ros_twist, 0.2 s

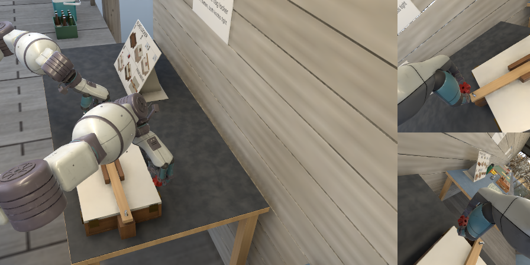R 812 -219 172, 0 -1 -100, 38 -92 1, 17, tips 21 31 153, 23 82 154, 9 56 79. L 683 167 176, 0 0 -100, -100 -1 0, 17, tips 22 -32 153, 23 -82 155, 9 -56 78. Base. Camera 553 -1040 1050, 33 71 -62, 93 -37 7

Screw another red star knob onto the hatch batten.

right_twist: {linear: {x: -0.075, y: -0.028, z: 0.000}, angular: {x: 0.02, y: -0.04, z: 0.67}}
right_gripper: {position: 0.002}
right_thumb: {thumb_x: 0.000, thumb_y: 0.000, thumb_z: 0.000}
right_index: {index_x: 0.000, index_y: 0.000, index_z: 0.000}
right_middle: {middle_x: 0.000, middle_y: 0.000, middle_z: 0.000}
left_twist: {linear: {x: 0.000, y: 0.000, z: 0.000}, angular: {x: 0.00, y: 0.00, z: 0.00}}
left_gripper: {position: 0.002}
left_thumb: {thumb_x: 0.000, thumb_y: 0.000, thumb_z: 0.000}
left_index: {index_x: 0.000, index_y: 0.000, index_z: 0.000}
left_middle: {middle_x: 0.000, middle_y: 0.000, middle_z: 0.000}
cmd_vel: {linear: {x: 0.000, y: 0.000}, angular: {z: 0.00}}
